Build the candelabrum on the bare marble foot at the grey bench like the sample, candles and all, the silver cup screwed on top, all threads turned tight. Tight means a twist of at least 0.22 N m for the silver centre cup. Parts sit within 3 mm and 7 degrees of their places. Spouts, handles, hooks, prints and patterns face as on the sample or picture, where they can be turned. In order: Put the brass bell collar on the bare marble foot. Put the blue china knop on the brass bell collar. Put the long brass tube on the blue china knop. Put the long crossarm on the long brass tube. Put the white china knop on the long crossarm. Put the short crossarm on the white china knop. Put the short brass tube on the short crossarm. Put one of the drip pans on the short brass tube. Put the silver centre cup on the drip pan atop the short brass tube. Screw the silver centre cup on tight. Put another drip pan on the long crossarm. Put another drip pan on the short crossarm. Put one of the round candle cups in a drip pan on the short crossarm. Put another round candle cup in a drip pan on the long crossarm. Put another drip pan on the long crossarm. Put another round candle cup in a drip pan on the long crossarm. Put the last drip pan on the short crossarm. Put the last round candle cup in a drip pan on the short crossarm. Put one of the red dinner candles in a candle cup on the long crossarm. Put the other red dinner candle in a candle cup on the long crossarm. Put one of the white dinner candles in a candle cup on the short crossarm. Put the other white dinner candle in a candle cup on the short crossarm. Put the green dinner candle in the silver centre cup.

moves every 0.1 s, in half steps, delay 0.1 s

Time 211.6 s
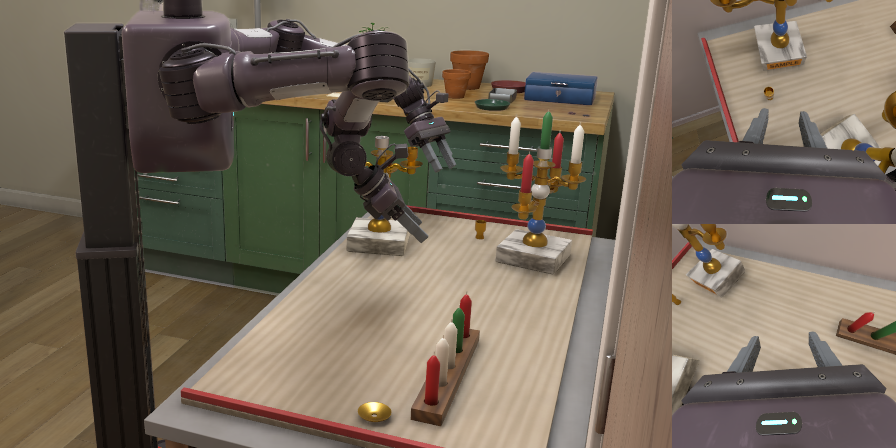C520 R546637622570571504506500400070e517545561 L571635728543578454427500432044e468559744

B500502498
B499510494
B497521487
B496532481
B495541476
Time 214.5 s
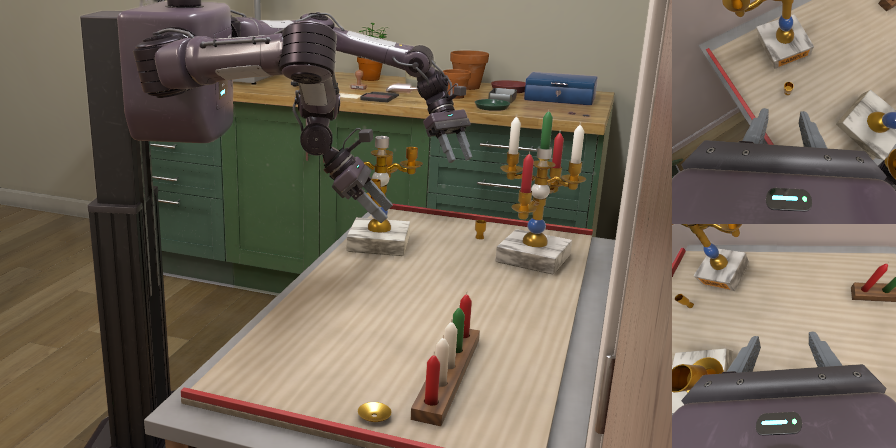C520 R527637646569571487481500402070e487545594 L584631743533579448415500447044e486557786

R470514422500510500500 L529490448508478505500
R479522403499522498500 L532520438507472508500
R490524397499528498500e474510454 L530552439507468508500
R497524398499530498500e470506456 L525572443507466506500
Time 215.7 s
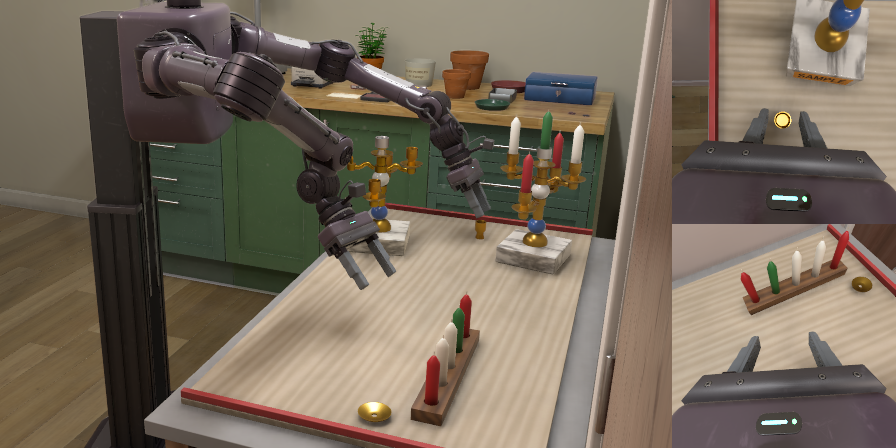C520 R523652580549570447426501433070e462557563 L595662718545587478455500411044e499573760

R495518399500534500500e479512485
R494520397500534500500e487508490 L498498501
R493520400500534500500e493510498
R493520400500536500500e501512502
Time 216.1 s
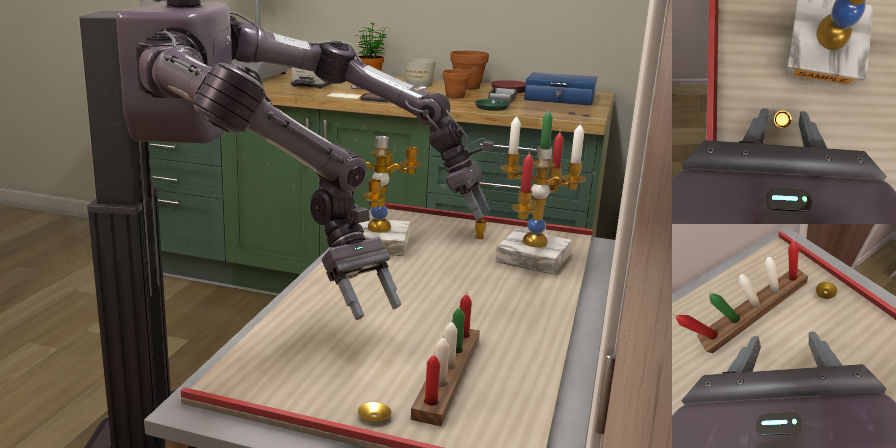C520 R522656560535570437412500452070e458559560 L595662718545587478455500411044e499573760

R491522399500536500500e505514502
R491522400502536499500e511512506
R492522402502534499500
R490522403501534502500
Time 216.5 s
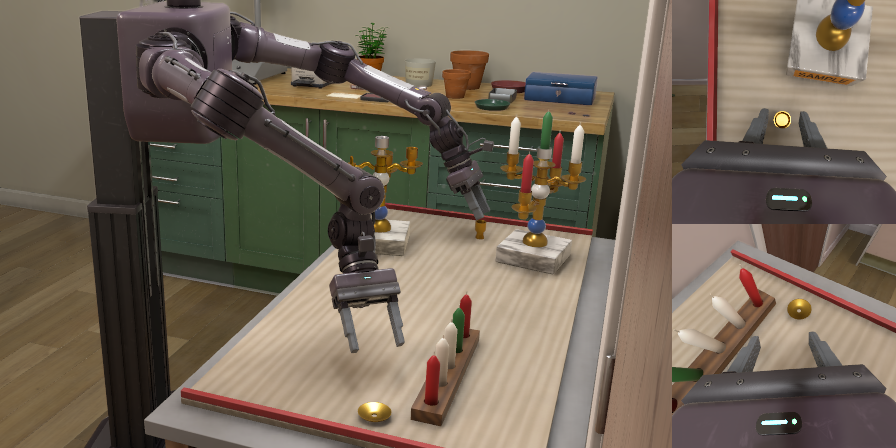C520 R521661538516570431403501478070e459562561 L595662718545587478455500411044e499573760

R490522414501526502500
R494520429500514500500
R495514453499506498500
R496508474
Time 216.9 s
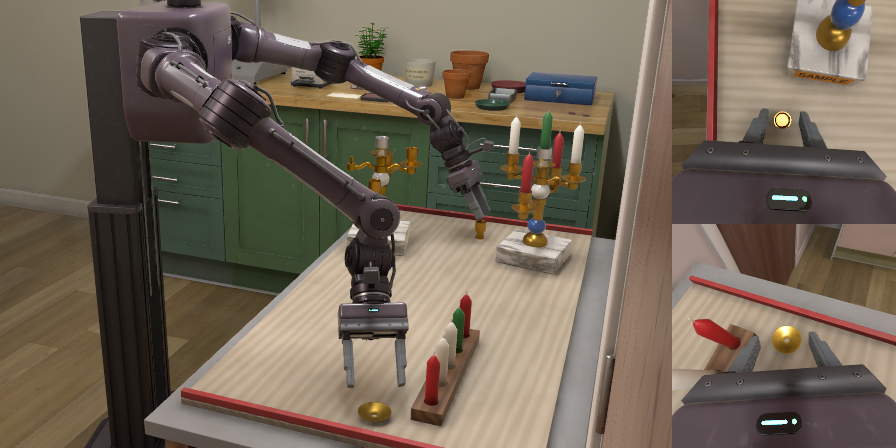C520 R519667519504571429400500494070e460566562 L595662718545587478455500411044e499573760

R498502490
hold
hold
R497498503
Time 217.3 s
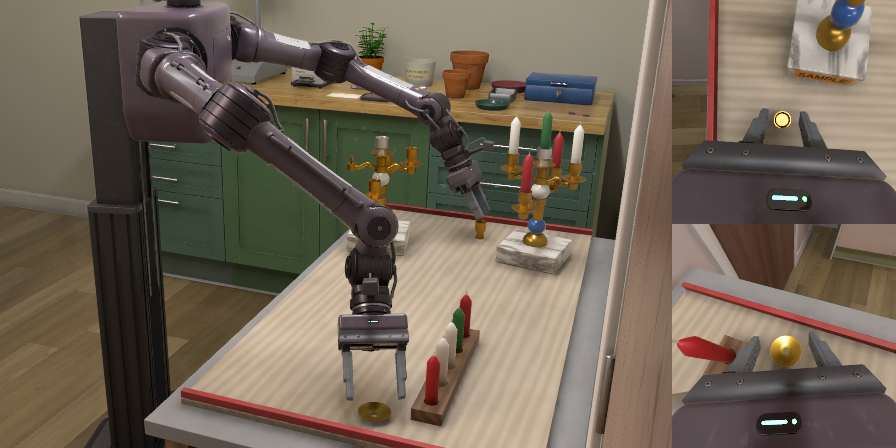C520 R519668517504571429400500494070e460566562 L595662718545587478455500411044e499573760

hold
hold
R497496503
R498496505
hold
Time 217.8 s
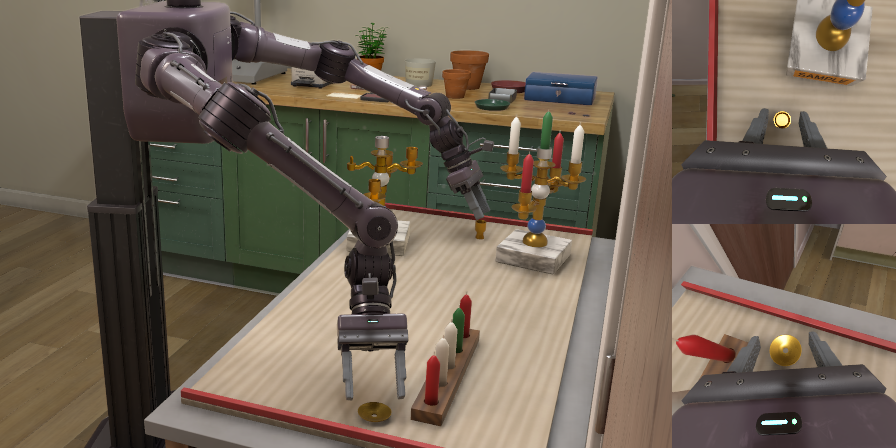C520 R519668517504571429400500494070e460566562 L595662718545587478455500411044e499573760

hold
hold
R498504501
R499512503
R497522503
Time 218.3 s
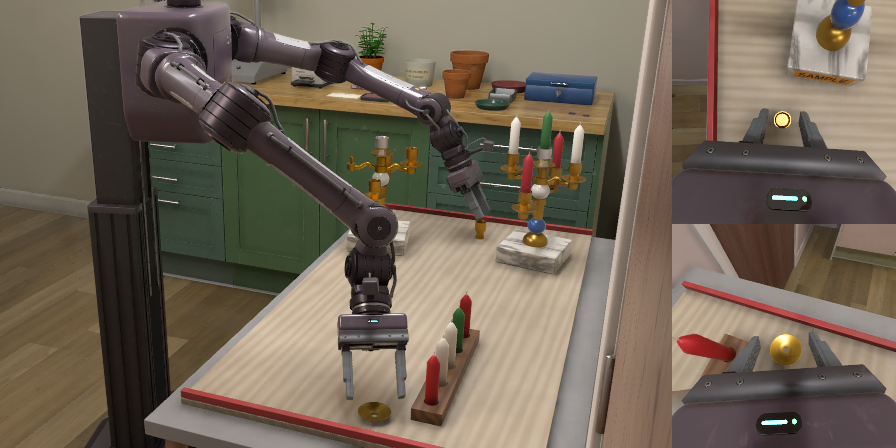C520 R519669518504571429400500494070e461567563 L595662718545587478455500411044e499573760

R496528501
R498524501
R499514503
hold
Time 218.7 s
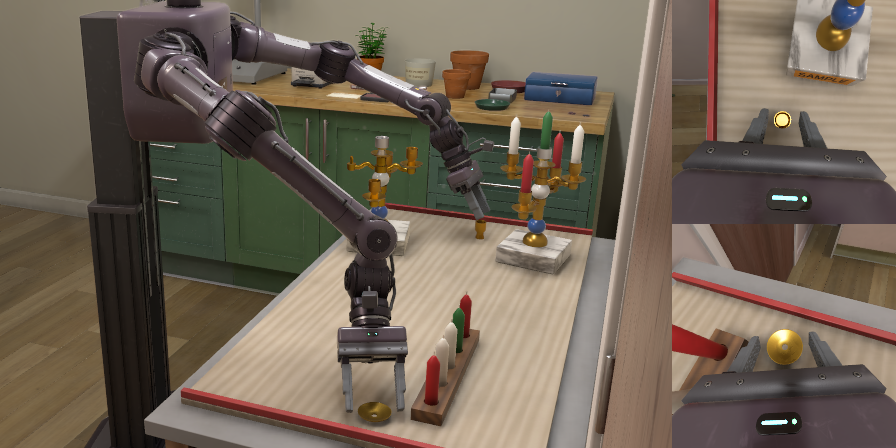C520 R519675517504571429400500494070e463571565 L595662718545587478455500411044e499573760

hold
R498498501500500500476
R498498501
hold
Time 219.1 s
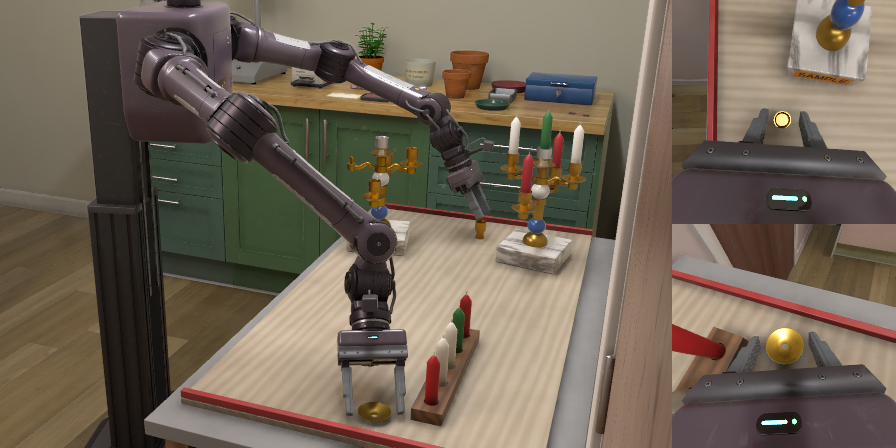C520 R519675517504571429400500494070e463571565 L595662718545587478455500411044e499573760

hold
hold
hold
hold
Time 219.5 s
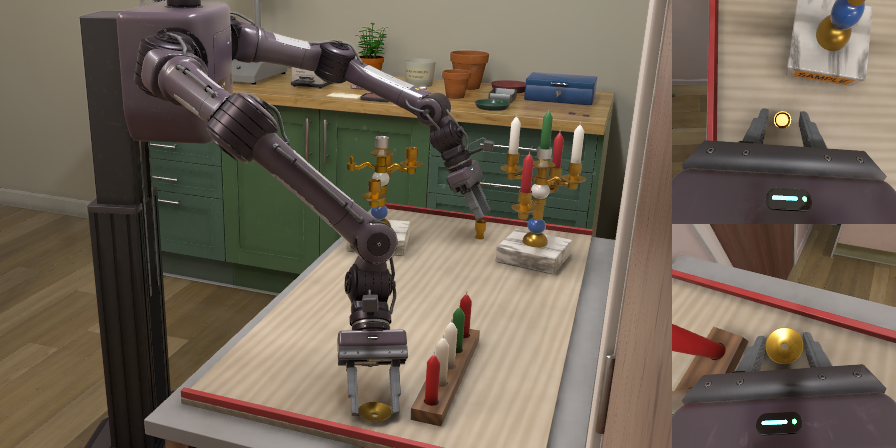C520 R519675518504571430400500494053e463571565 L595662718545587478455500411044e499573760

hold
hold
R497496503500500500490
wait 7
R499496503
hold
hold
R498496501
hold
hold
R499486503
R498472507
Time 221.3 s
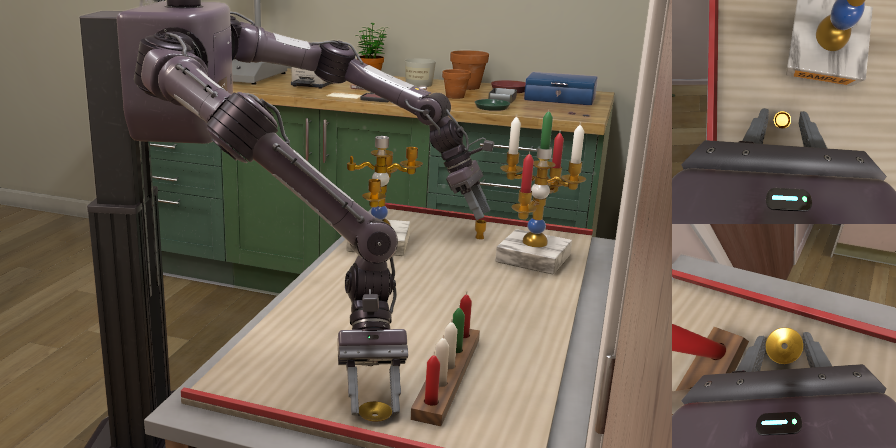C520 R519673518504571430400500494053e462570564 L595662718545587478455500411044e499573760

R500456522
R503446542500496500500e500468494
R509442567500482500500 L497498503
R512446586498470501500
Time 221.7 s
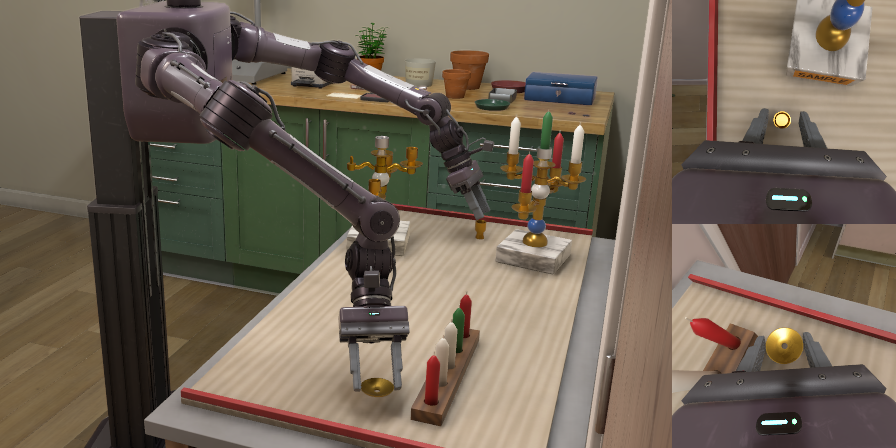C520 R521664526509571430401500488053e459563561 L595662718545587478455500411044e499573760

R513454594498466501500
R512460598500466500500
R513462600500464500500
R512464598500464500500e501482502
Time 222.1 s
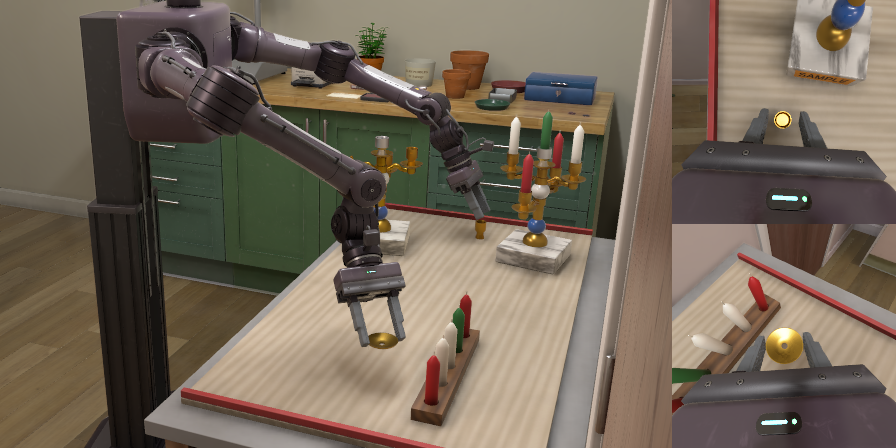C520 R524655548527571435408500462053e456558559 L595662718545587478455500411044e499573760

R511466599500466500500e508484505
R509464601500466500500e514484508
R509464601500466500500
R507464600500466500500
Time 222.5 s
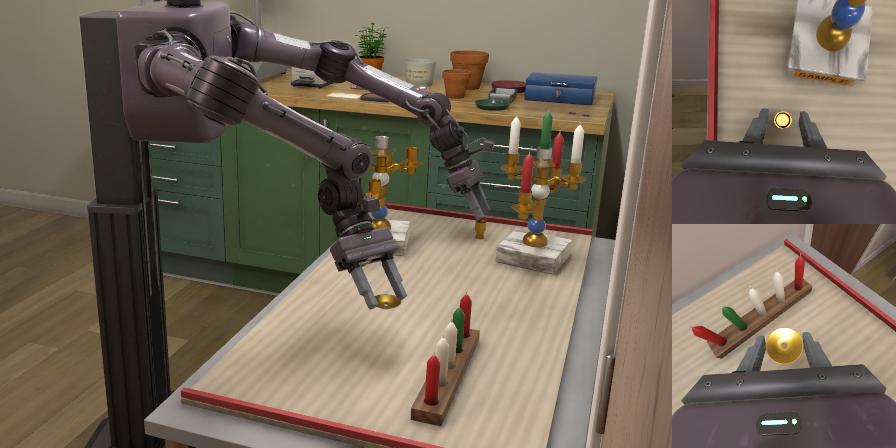C520 R527646572545571445423500436053e457554559 L595662718545587478455500411044e499573760

R505464601500466500500
R506464603500466500500
R505464601500466500500e525484520
R502464600500466500500e532480522
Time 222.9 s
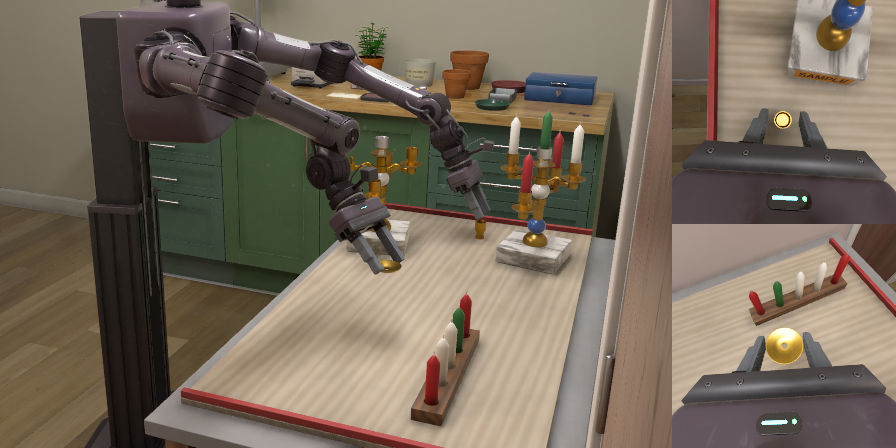C520 R528639592556571457440500420053e461552562 L595662718545587478455500411044e499573760

R500462601500466500500
R499462601500468500500
R496462600500468500500
R496462600500468500500
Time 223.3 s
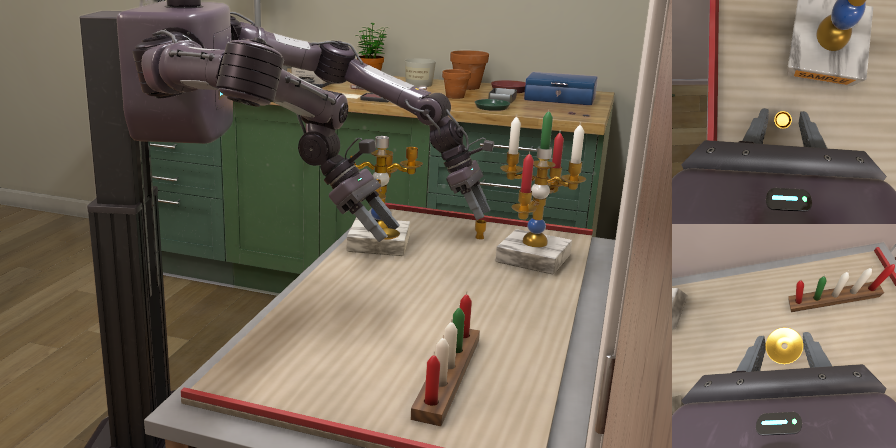C520 R529630617566571475465500407053e468548568 L595662718545587478455500411044e499573760

R494462601500468500500e533480535
R492464602500470500500e535478540
R490464602502470499500e533480541
R486464602502470499500e531468546
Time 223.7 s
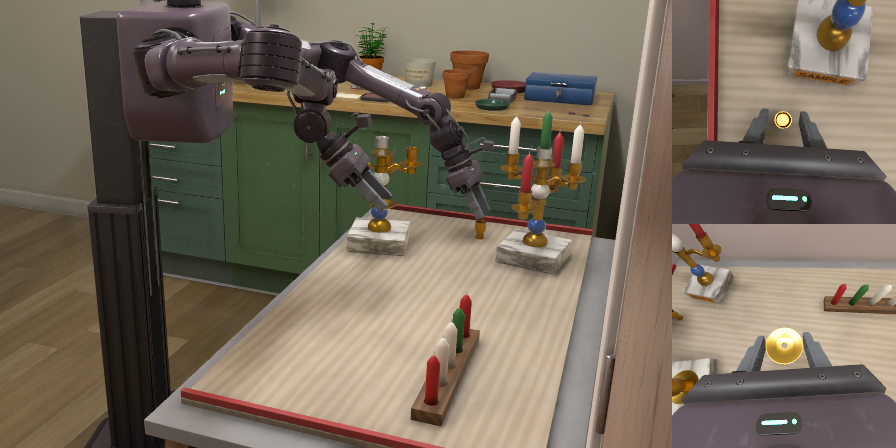C520 R528624636570571489485500401053e476544576 L595662718545587478455500411044e499573760

R485466600500470500500e529456553
R483468601500470500500e527466552
R482470602500470500500e523480549
R482472602500470500500e523488547
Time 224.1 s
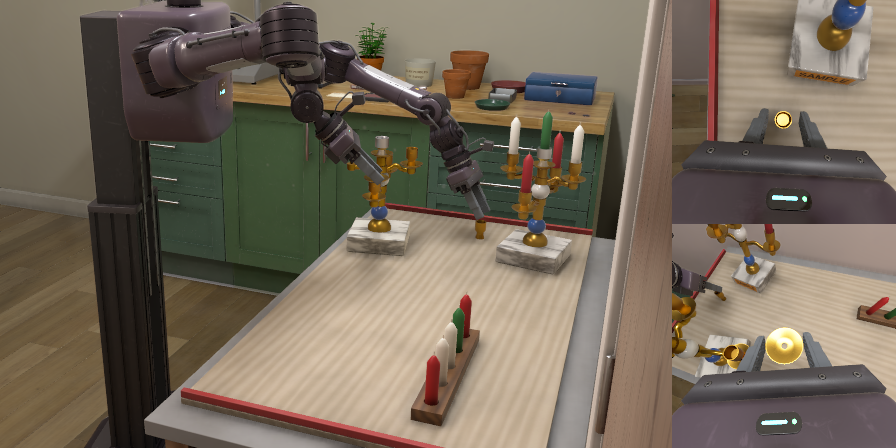C520 R525617659570571505507500400053e482536589 L595662718545587478455500411044e499573760

R480476602500470500500e521490550
R477478601502470499500
R475482602502472499500
R473488603500472500500
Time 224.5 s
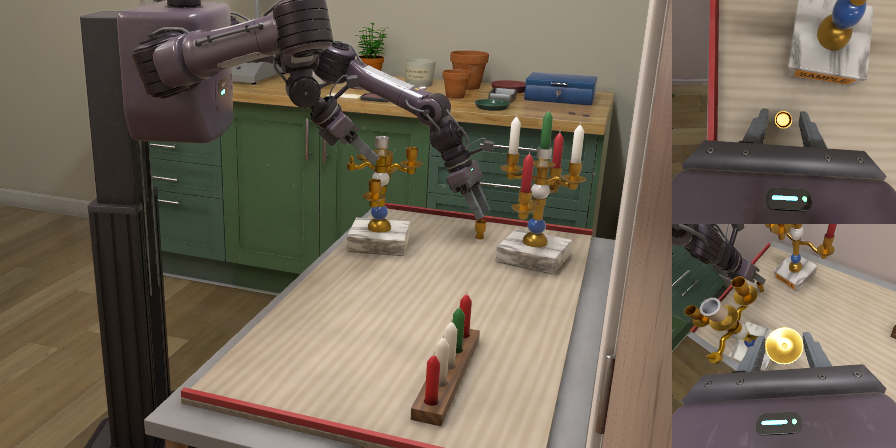C520 R521612682568571521529500404053e487534601 L595662718545587478455500411044e499573760

R471496601500472500500
R470500600502472499500
R474510587500474500500e513514544
R477516569500478500500e509514535
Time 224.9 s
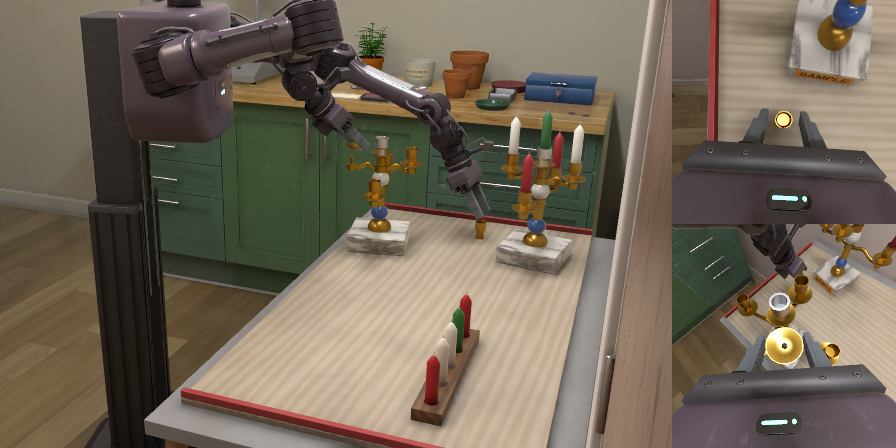C520 R515613704562571534549499413053e491536613 L595662718545587478455500411044e499573760

R482518543503486501500e506514521
R490516519502492499500
R495510504
hold
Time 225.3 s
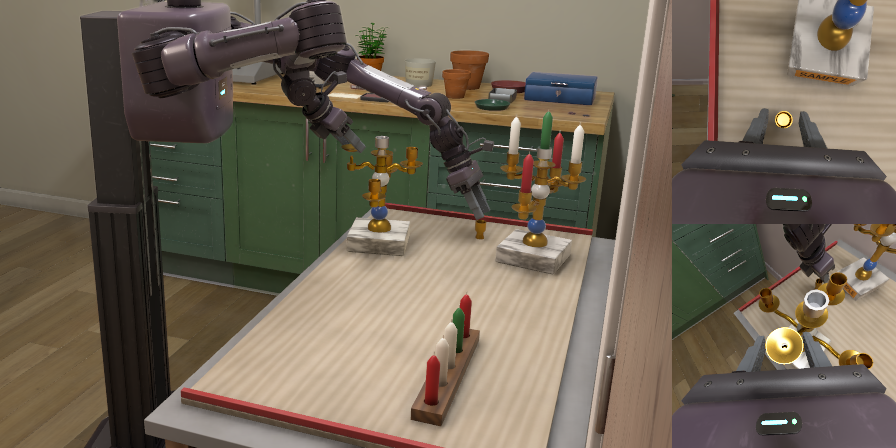C520 R513617710559571539555500416053e492538617 L595662718545587478455500411044e499573760

R497498499
hold
hold
hold
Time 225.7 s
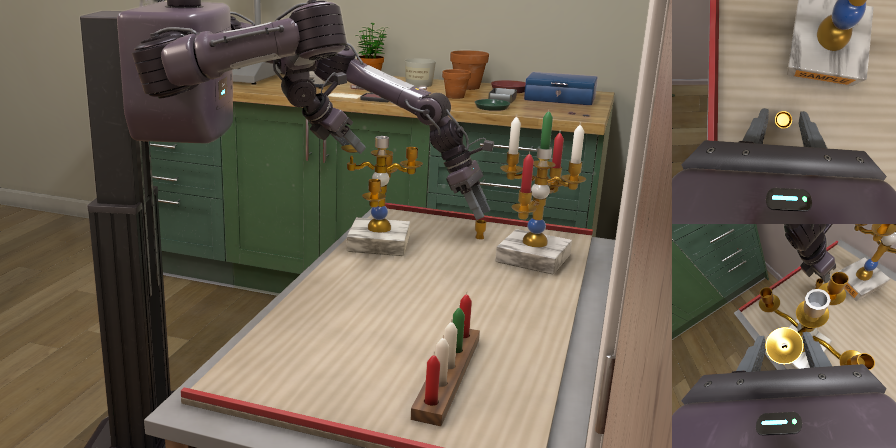C520 R513617710559571539555500416053e492538617 L595662718545587477455500411044e499573760

R496498495
R495500493
hold
hold
hold
